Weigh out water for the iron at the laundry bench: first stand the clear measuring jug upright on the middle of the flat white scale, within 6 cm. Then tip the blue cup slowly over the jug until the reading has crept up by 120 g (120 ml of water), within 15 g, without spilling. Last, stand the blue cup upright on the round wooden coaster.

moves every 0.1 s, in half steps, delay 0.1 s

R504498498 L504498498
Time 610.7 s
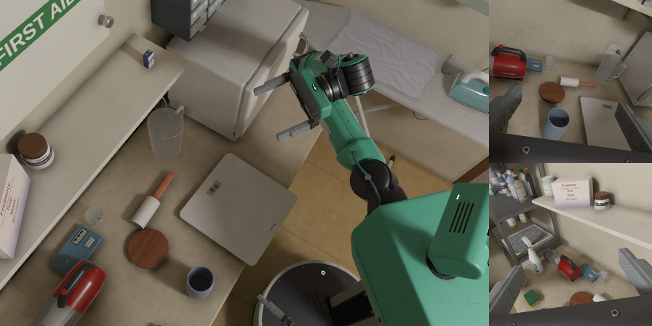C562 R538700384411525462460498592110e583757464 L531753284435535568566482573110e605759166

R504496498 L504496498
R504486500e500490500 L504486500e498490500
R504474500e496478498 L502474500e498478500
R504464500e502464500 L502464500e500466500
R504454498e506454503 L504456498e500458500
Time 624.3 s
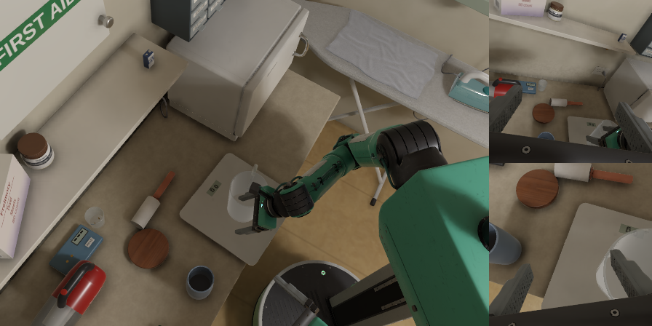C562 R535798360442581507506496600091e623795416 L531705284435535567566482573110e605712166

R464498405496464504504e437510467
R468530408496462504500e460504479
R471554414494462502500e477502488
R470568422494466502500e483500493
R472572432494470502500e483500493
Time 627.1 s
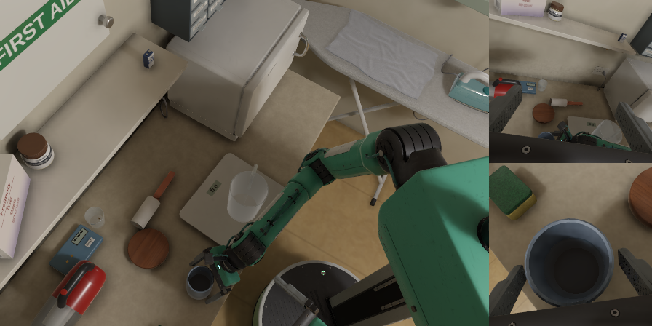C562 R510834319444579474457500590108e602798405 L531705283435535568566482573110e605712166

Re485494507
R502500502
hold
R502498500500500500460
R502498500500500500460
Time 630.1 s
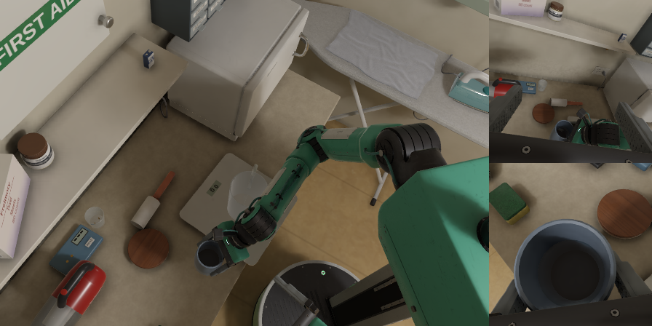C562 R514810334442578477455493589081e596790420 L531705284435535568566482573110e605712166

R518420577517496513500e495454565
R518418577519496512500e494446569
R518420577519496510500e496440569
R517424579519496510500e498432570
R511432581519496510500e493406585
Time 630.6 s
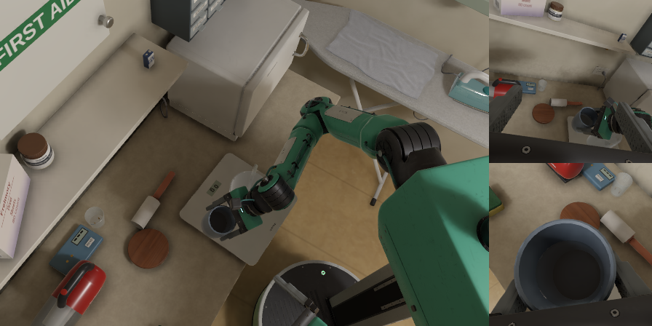C562 R518790354435575487453475585081e596777437 L531705284435535568566482573110e605712166

R497448589519496512500e492378595
R488468595521496512500e505370590
R494488593519496512500e526380574
R505500586519496510500e520360567
R512506575517498509500e490334553
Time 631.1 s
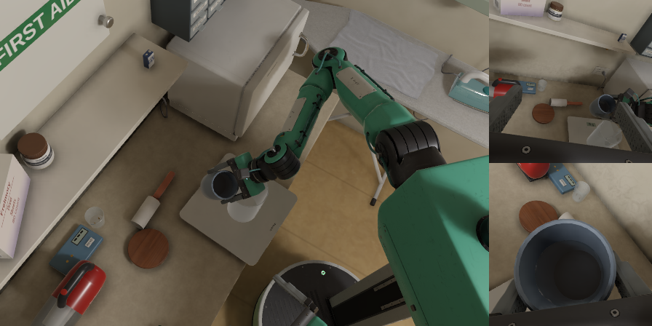C562 R517781377428569496454456577081e598747460 L531705284435535568566482573110e605712166

R515506557513498507500e466336531
R517508541510498505500e436334503
R519508531508498503500e420344480
R517506533508498503500e438378475
R523510538508500505500e464422481
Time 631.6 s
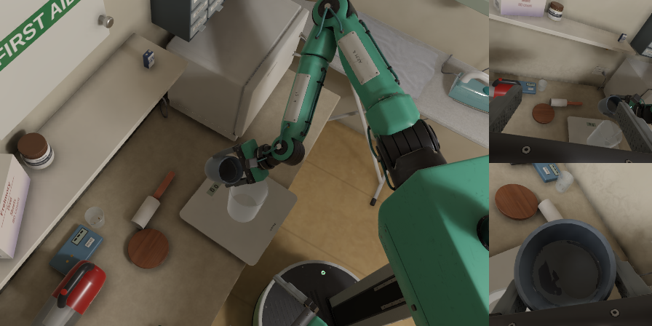C562 R520784389424566501454446571081e587704466 L531706284435535567566482573110e605712166

R536514549511498507500
R547522554513498507500
R542520549513498507500
R531516534510498505500
R515506517506500503500
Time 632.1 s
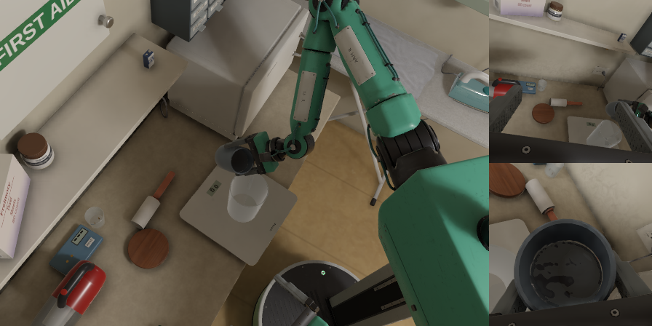C562 R528790401421561505456437564081e581689462 L532705284435535567566482573110e605712166

hold
hold
hold
hold
hold
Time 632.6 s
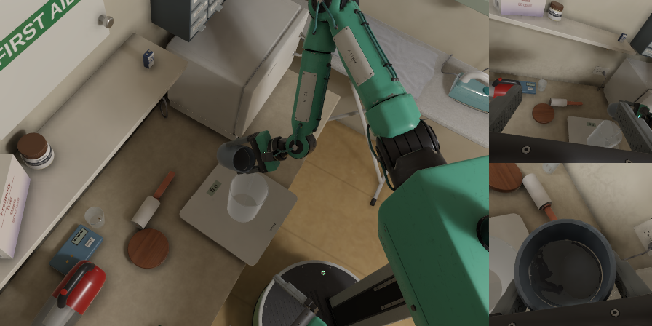C562 R529791403420560506456436563081e581689462 L531705284435535568566482573110e605712166

R504496498
hold
hold
R504494498
hold
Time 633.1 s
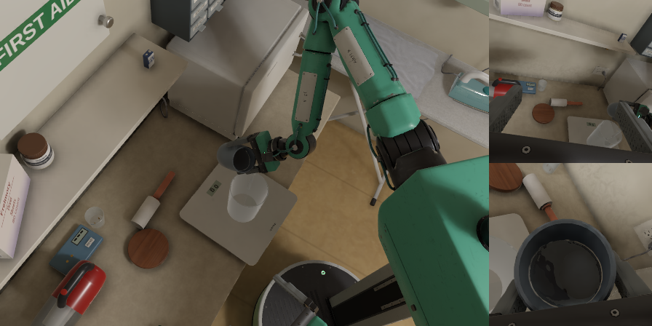C562 R529791403420560506456436563081e582690462 L531705284435535567566482573110e605712166

hold
hold
hold
hold
hold
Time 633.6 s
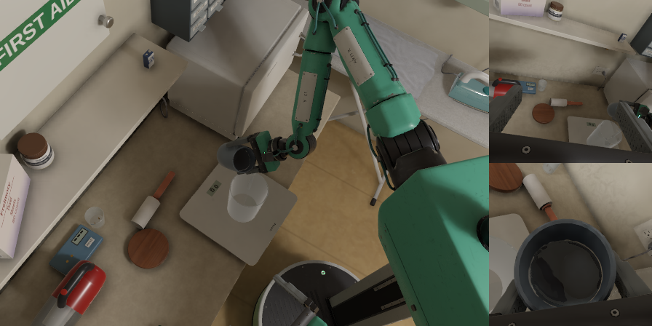C562 R529791403420560506456436563081e582690462 L531705284435535567566482573110e605712166

hold
hold
R504494498506498505500
R504494498513498509500
R504494500517500511500
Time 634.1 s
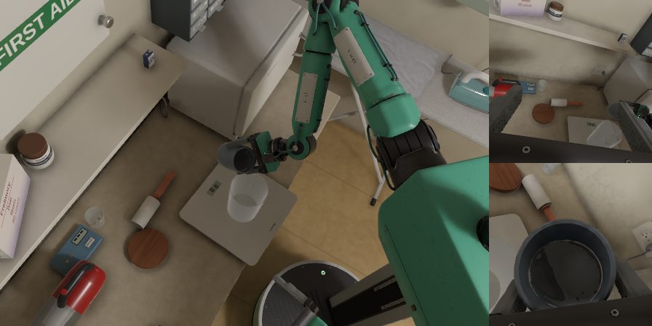C562 R529791402419558507457433561081e582691462 L531705284435535567566482573110e605712166

R504496500517500513500
R504494500517500513500
R502492500519500512500
R502488498519500514500
R504490498517500515500
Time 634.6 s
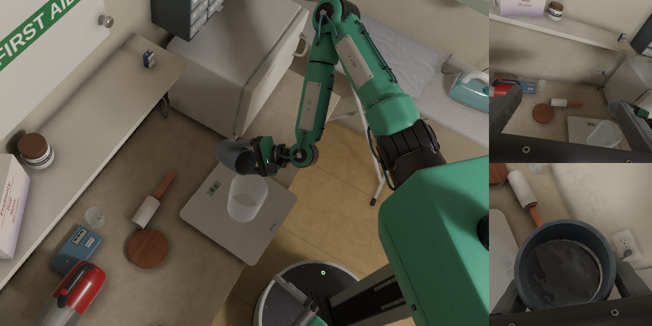C562 R529790403414548516465420549081e589706466 L531705284435535568566482573110e605712166

R504492498517500513500
R504492498515500511500
R504492498511500509500
R502492498506500505500
R502494498506500503500
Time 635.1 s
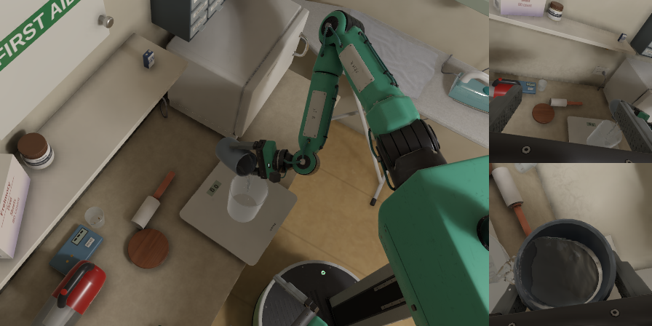C562 R529789403410537521473412539081e597719468 L531705284435535567566482573110e605712166

R504494498506500503500
R506496498504500506500
R504494498504500506500
R504494500504500504500
R504494498504500504500
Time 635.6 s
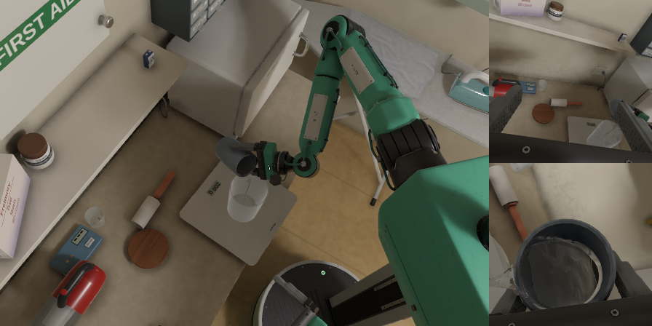C562 R529788403409533523476409535081e599723468 L531705284435535567566482573110e605712166

R504496498506500503500
R504496498506500503500
R502494500504498504500
R504494498504500504500
R504494498504500504500
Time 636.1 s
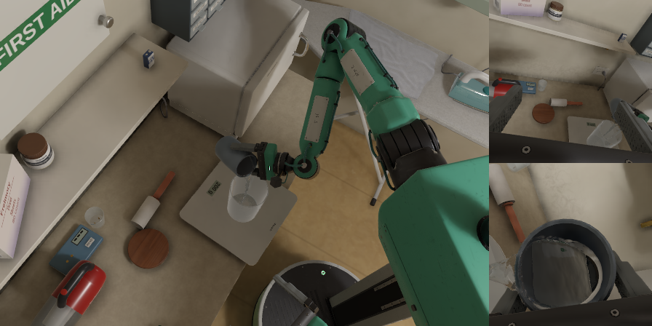C562 R529788403408530524478408531081e601726468 L531705284435535567566482573110e605712166

R504494498504500506500
R504494498504500506500
R504496498504500504500
R504494498504500504500
R504494498506500503500
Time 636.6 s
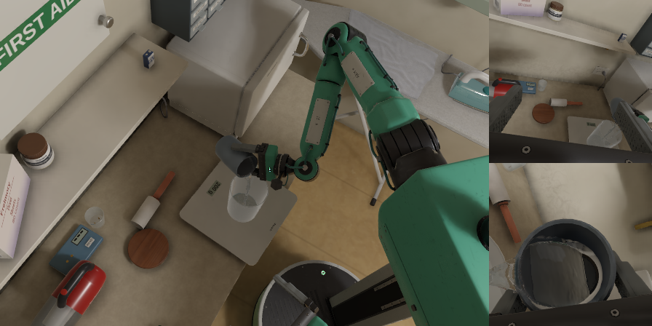C562 R529788402407526525481406528081e602729467 L531705284435535567566482573110e605712166

R504494498506500503500
R504494498504500504500
R504494498504500504500
hold
R502498500494500497500
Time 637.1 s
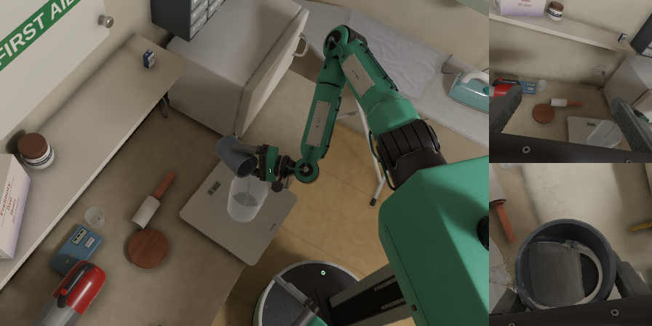C562 R529787402406523526483404524081e604731467 L531705284435535567566482573110e605712166

R502502502483500489500
R502504502477500484500
R502506502472500480500
R502506502470500478500
R504504500470500478500
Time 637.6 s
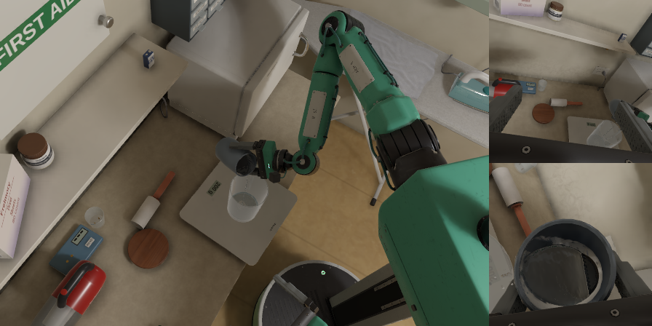C562 R529789403410540520471414542081e597720468 L531705284435535567566482573110e605712166

R504502498474502482500
R506500500481502488500
R506498500489500493500
hold
hold
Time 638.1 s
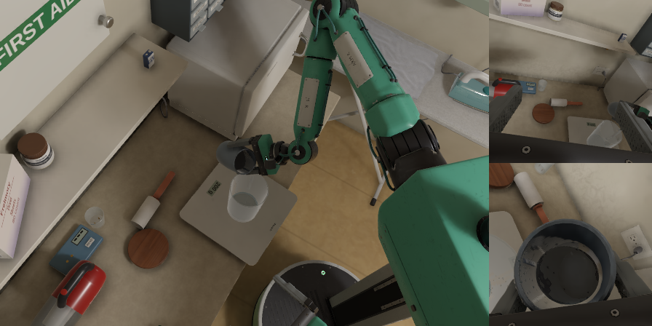C562 R529791403417554511460427556081e585699465 L531705284435535568566482573110e605712166

hold
hold
hold
hold
hold
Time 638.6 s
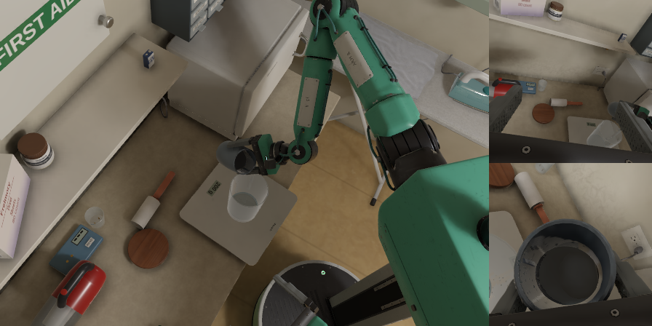C562 R529791403417554511460427556081e585699464 L531705284435535567566482573110e605712166

hold
hold
R489488485496500498500
R471482470489500493500
R454486452483500489500
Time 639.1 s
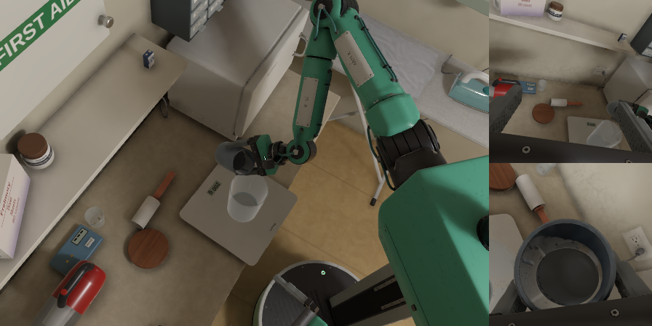C562 R527790401417555510460429558081e585699465 L531705284435535567566482573110e605712166

R441494441479500488500
R437506439477500488500e573674510
R441518441477500488500e551680488
R441528437477500488500
R434534429477498486500
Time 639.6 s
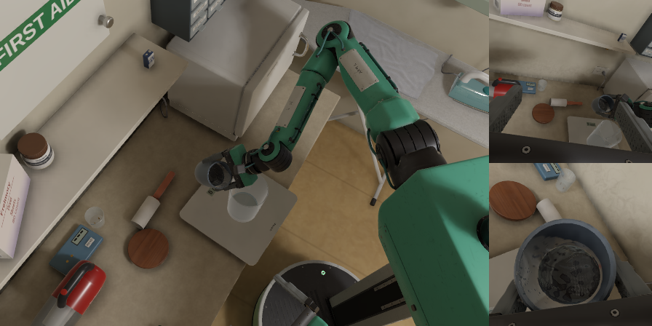C562 R511792387425567499452447570081e597728466 L532705284435535567566482573110e605712166

R430536426477498484500
R430536428477500484500
R432536429477500486500e445572438
R434536429477500486500e439554439
R434534431477500486500e431534441
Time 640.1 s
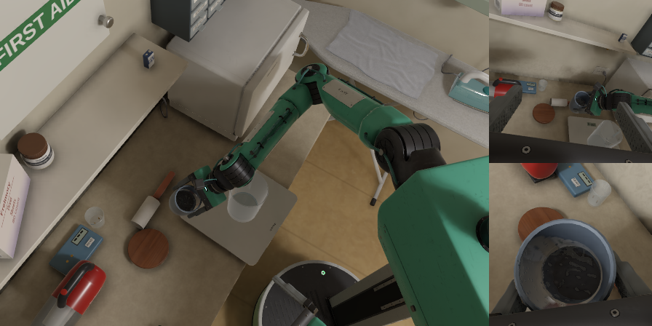C562 R492803368436575484446471579081e588756451 L531706284435535567566482573110e605712166

R434534431477500484500e431526439
R434538435477500484500e431518441
R439542439479500486500e437516441
R450548450485500491500e448512448
R465554465492500495500e458508457
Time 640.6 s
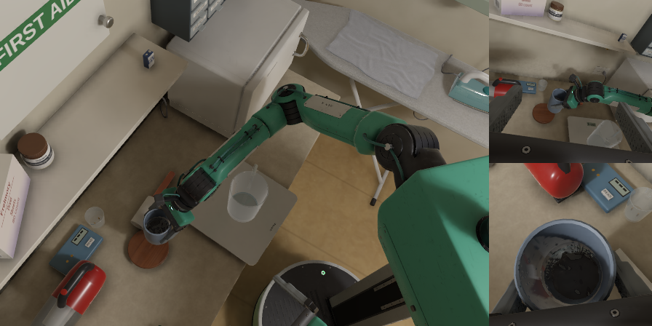C562 R474814352447578468444496583081e571763436 L531706284435535567566482573110e605712166

R480558478496502498500e467504467
R487558485e474502472
R493552491500500500500e478500476
R498542496e481494486
R500524500e485494491
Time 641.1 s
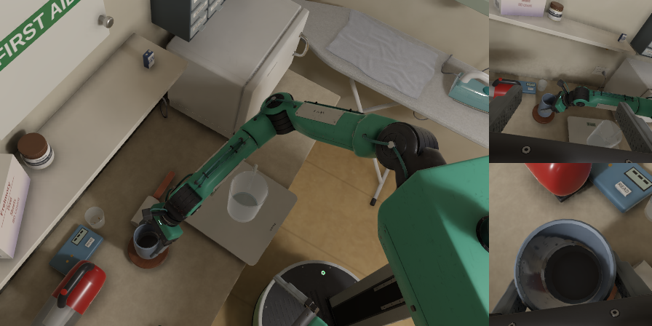C562 R468829346448578466444499583081e563764428 L531705284435535567566482573110e605711166

Re492496495
hold
hold
R504500502502500500529
R504502500
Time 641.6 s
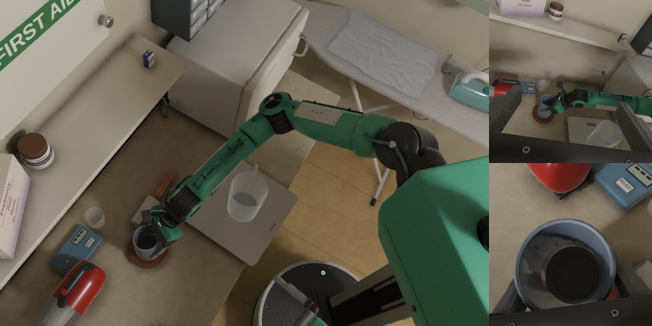C562 R468831346448578465444500583081e561763428 L531705284435535568566482573110e605711166

hold
R502500500500500500500
R502498500
R510484503
R521464510
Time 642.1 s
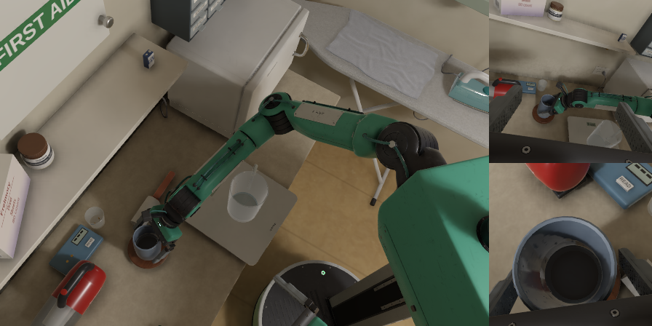C562 R468832346448578466444500583110e561763427 L531705284435535568566482573110e605712166

R532444521
R540428527
R545416530
R547412530
R542422525
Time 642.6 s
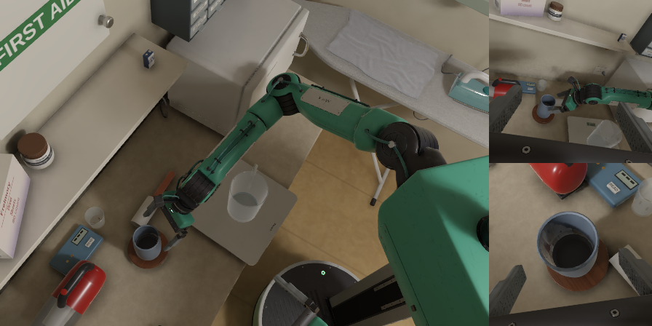C562 R477814353448578466444499583110e566755439 L531705284435535568566482573110e605712166

R534438519
R521460510
R510482505
hold
hold
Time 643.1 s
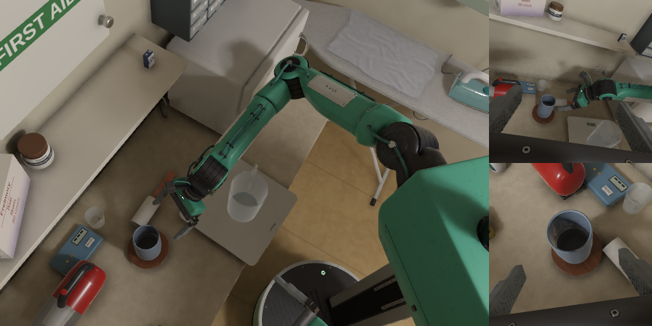C562 R483804356448578466444499583110e569746447 L531705284435535568566482573110e605712166

hold
hold
hold
hold
hold
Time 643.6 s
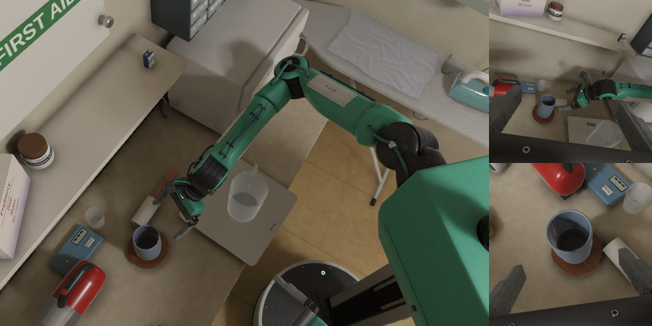C562 R483804356448578466444499583110e569746447 L531705284435535568566482573110e605712166

hold
hold
hold
hold
hold
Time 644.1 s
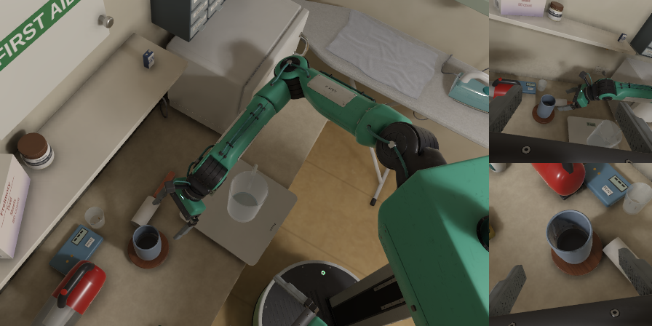C562 R483804356448578466444499583110e569746447 L531705284435535568566482573110e605712166

hold
hold
hold
hold
hold
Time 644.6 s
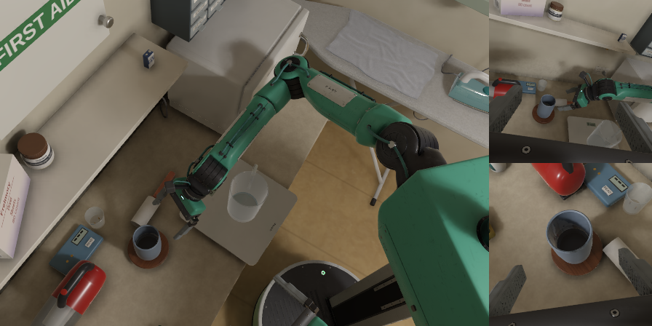C562 R483804356448578466444499583110e569746447 L531705284435535568566482573110e605712166

done
